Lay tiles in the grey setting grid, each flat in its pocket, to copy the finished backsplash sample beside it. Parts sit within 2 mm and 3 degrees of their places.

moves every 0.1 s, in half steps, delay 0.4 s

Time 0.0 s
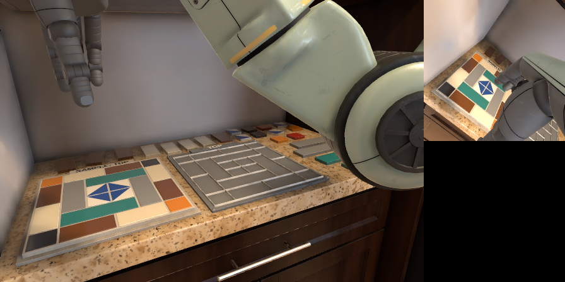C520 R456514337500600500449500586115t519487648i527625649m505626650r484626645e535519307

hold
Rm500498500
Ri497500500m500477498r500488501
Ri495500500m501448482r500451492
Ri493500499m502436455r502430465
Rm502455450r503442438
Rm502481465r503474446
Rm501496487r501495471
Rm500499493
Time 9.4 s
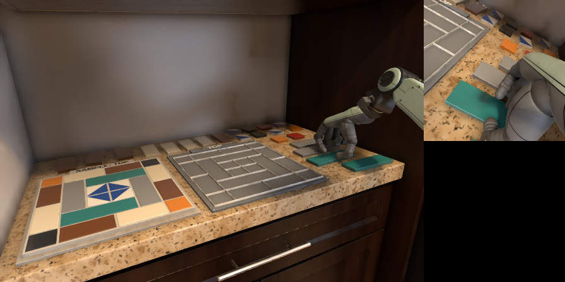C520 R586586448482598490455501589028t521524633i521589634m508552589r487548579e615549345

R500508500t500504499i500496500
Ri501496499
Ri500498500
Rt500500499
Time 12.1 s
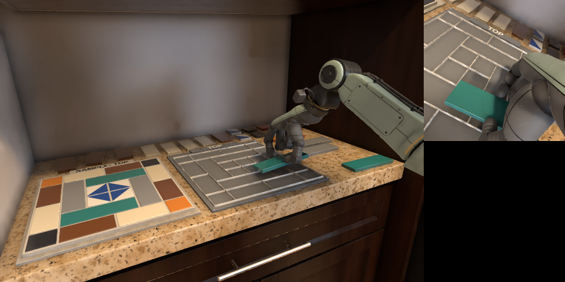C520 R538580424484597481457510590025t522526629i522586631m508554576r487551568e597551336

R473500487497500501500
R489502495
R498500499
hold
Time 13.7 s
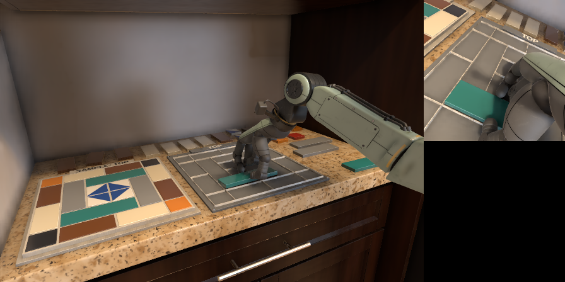C520 R519585414480595477457512589025t522526629i522586631m508554575r487551568e593551333

R501504496519500511500t501500500i500501500r500499500
R501500496514500507500t500499500r500499500
Ri500502500
R500500500t500498500i500502500m500499502r500500502
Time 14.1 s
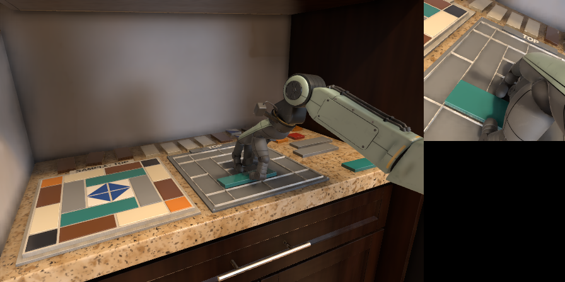C520 R518586415478596481457508590026t522525630i522586631m508554575r487552568e594552331

Rt499497501i499504501m500499507r500499506
Rr500497507
Rm500500507r500498508
Rm500500507r500499506
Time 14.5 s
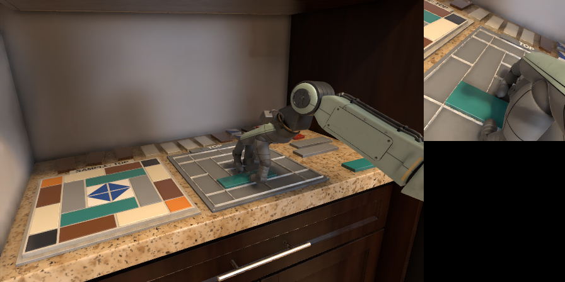C520 R518586414475596487457501590028t522524630i522588631m508554576r487551568e597554328

R500492500m500499506
R501484503
R503474509502504501500m500500502
R508470517501508498500
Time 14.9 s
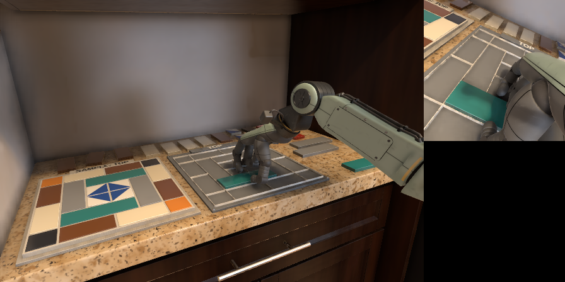C520 R518586414475596487457501590031t521522630i521591632m508553585r487548578e597554328

R510478528501510498500r500500501
R511490534501512498500
R513496528499510497500
R508494517501506498500
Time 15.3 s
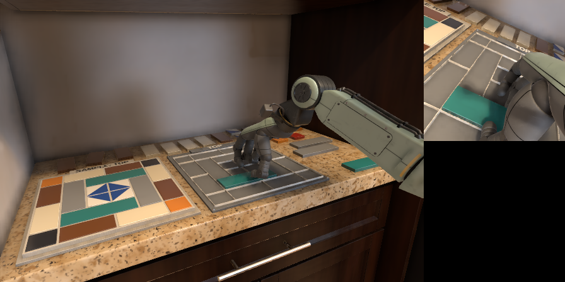C520 R519581417475596489459500591031t521522631i521591632m508553589r487548579e596553329

R503494509
hold
hold
hold
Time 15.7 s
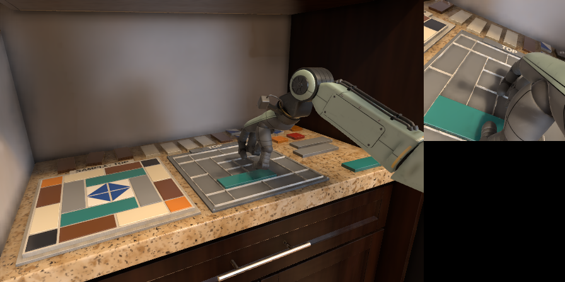C520 R522579423475596491466500594031t521522631i521591632m508553590r487548580e595552332

B503500500
B511500500
B523500500
R497504505498500499500 B535500500
B544500499
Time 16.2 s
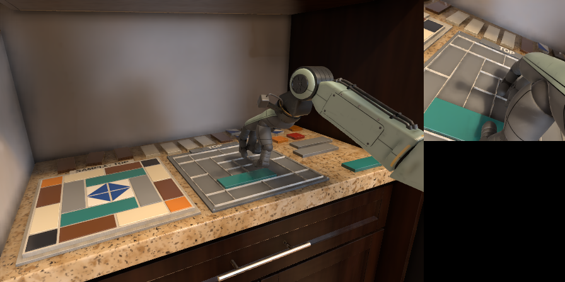C520 R522579423475597491466500594031t521522631i521591632m508553590r487548580e594552333

B550500499
B553500500
B553500500
B550500500
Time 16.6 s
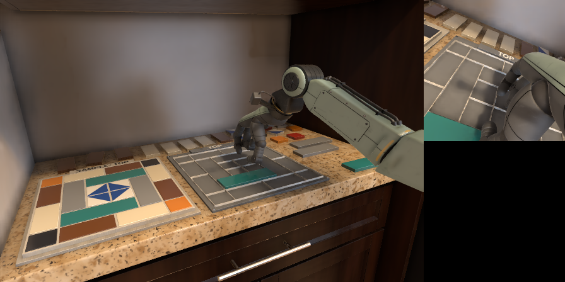C520 R516578433475597491466500594031t521522631i521591632m508553590r487548580e587551345

B544500499
B536500499
B526500500
B514500500
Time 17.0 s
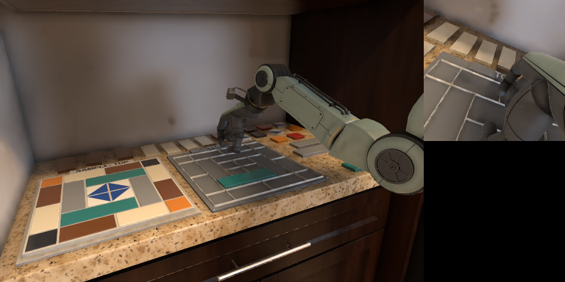C520 R504579454476597491466500594031t521522631i521591632m508553590r487548580e575551365

hold
hold
hold
hold
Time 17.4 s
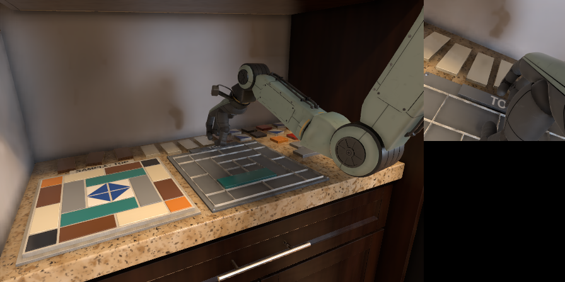C520 R496579467476597491466501594031t521522631i521591632m508553590r487548580e569551376

hold
hold
hold
hold
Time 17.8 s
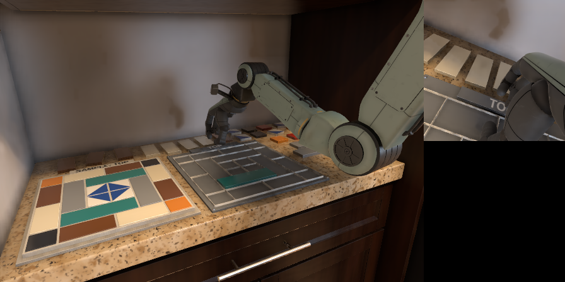C520 R497579466476597491466500594031t521522631i521591632m508553590r487548580e569551376

R508500506500504500500
R516502515501510498500
R530502524501516496500
R541502532502522494500
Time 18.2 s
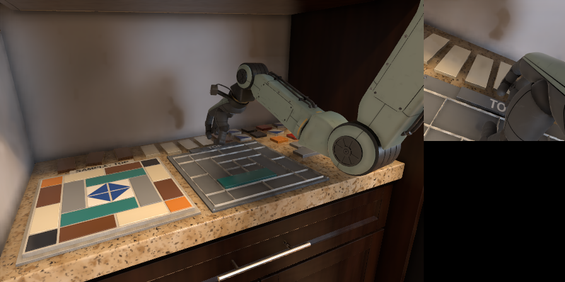C520 R497579466476597491466500594031t521522631i521591632m508553590r487548580e569551376

R553502542502530494500
R562504551501536491500
R570504558501540491500
R570502561501540491500
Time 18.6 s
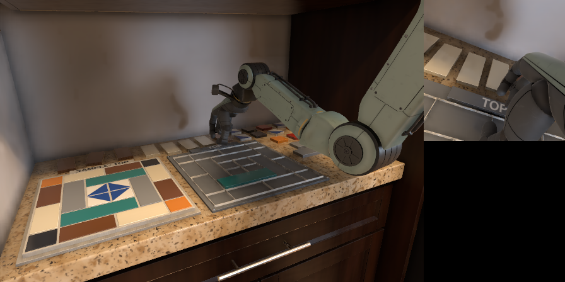C520 R502579471477597494476501597031t521522631i521591632m508553590r487548580e570551376

R572500562499540490500
R573498560499542490500
R575498561499542487500
R572500562498542489500
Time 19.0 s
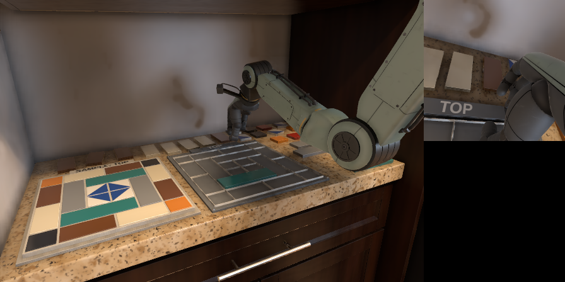C520 R516580483481598500504501600031t521522631i521591632m508553590r487548580e570550381

R574500563497542491500
R574498563497542491500
R571500559497540491500
R565502555497536491500
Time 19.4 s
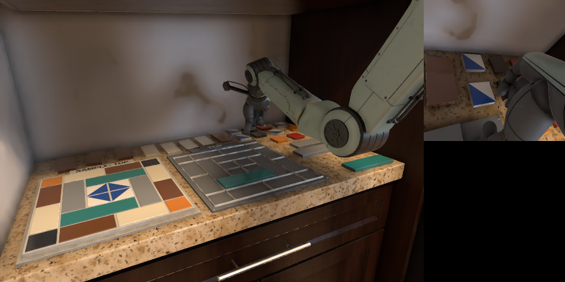C520 R533580496489599503535501594031t521522631i521591632m508553590r487548580e568544391

R556504546496530492500
R543506536497524493500
R530508524499518494500
R517508514499510497500
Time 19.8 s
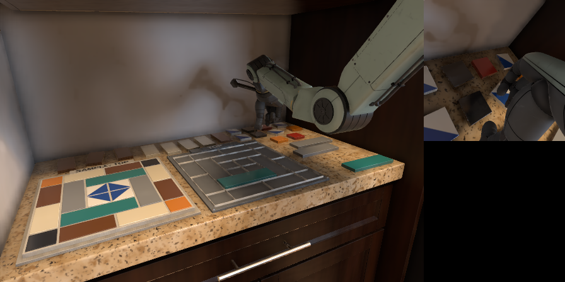C520 R549581510496600502562501579031t521522631i521591632m508553590r487548580e567535404

hold
R502500501
hold
hold
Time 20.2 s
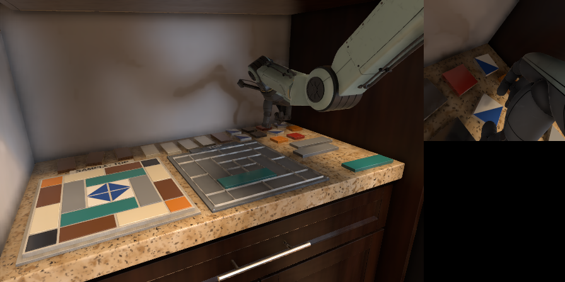C520 R558582517500600500574500567031t521522631i521591632m508553590r487548580e567528412

R499514502
R501526503
R501526503
R499520502t500502498i500498499
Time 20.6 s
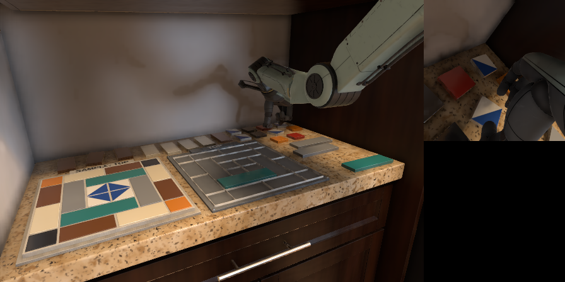C520 R559582517500600500575500567031t521522631i521591632m508553590r487548580e567528412

R500512500t501505498i501495499
R500504500i501495499
Rt500501500
Rt500498501
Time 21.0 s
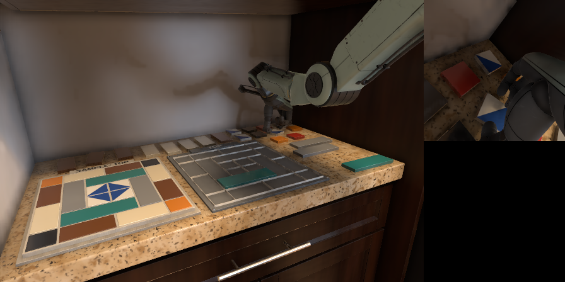C520 R559588518500600500575500567031t521522630i522591631m508553590r487548580e567527413

Rt500501500i501496498m500500498r500501498
Rm500500497r500501497
Rt500504498i500496499m500500496r500500497
Rm500500497r500500497
R500500500t500504499i500495500m500500497
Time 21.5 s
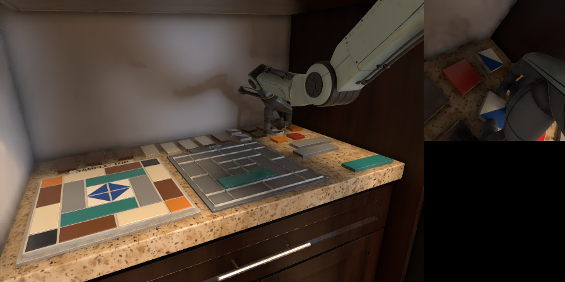C520 R559588518500600500574500567026t522524629i523586630m508553589r487548579e567527413

R500490500t501505498i501494499m500500497r500501497
R499478497500498500500t500505498
R493468486502486501500t500506498i501492498m500500498r500501497
R485468468502474501500
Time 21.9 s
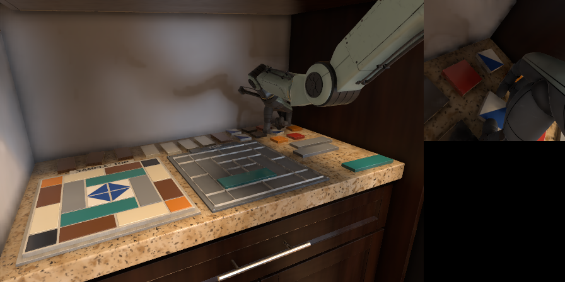C520 R559588518500600500574500567025t522525629i522586630m508553585r487549575e567527413

R478476454501462498500t500507498i501491497m500500497r500501498
R475486447501454498500
R473494446502452501500t500509497i502490496m500500497r500500498
R471496445502452501500
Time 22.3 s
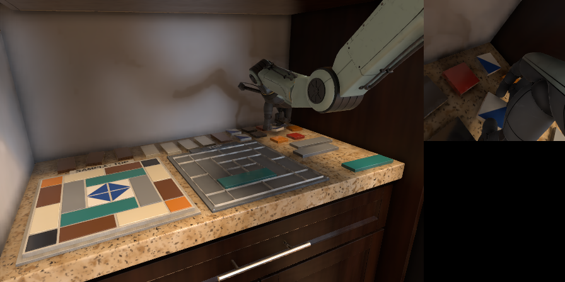C520 R557582515500600501567499574025t522525629i522586631m508553582r487550572e568533407

R473498444502450501500t500510497i502489496m500501498r500501498
R473500444502448501500
R473502444502450501500t500511497i501488496m500501498r500501498
R473502444502450501500
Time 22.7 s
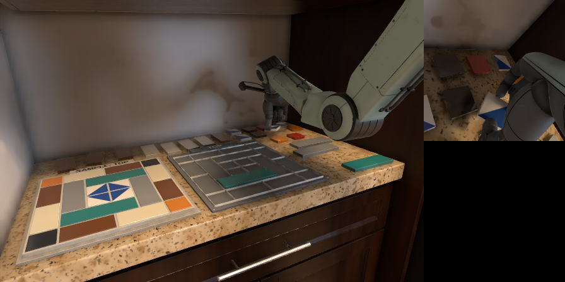C520 R551580503500600503536498593025t522525629i523586631m508553579r487550570e573544393

R473500444502450501500
R473500444501450503500
R473500444501450503500
R474500445501450503500
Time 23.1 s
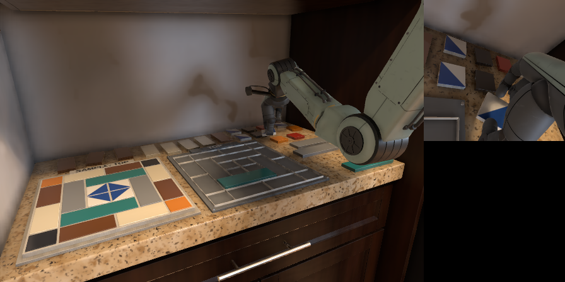C520 R545580490499600504498496600025t522525629i522586631m508554576r487552568e578551380

R474500445501448503500
R471500445499448504500
R471500445499450504500
R474502445501450503500
